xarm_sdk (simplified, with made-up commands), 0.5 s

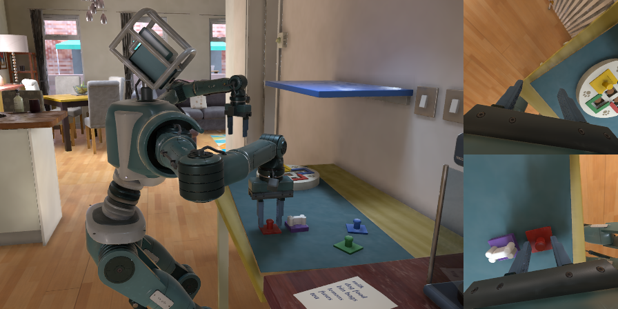R 273 -367 37, 0 0 -100, -98 22 0, 40. L 442 234 160, 0 0 -100, 42 -91 0, 70. Base. Camera -191 -1193 459, 38 89 -24, 92 -39 0
right.set_servo_cartesian([272.7, -367.2, 36.7, -179.7, 0.0, -102.5])
right.set_gripper_position(306)
left.set_servo_cartesian([442.4, 233.9, 160.3, -179.8, 0.2, 25.1])
left.set_gripper_position(540)
base.move(0.0, 0.0, 0.0)

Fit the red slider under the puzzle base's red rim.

right.set_servo_cartesian([272.6, -367.3, 37.5, -179.8, 0.0, -102.6])
right.set_gripper_position(89)
base.move(-0.1, 0.1, 0.0)
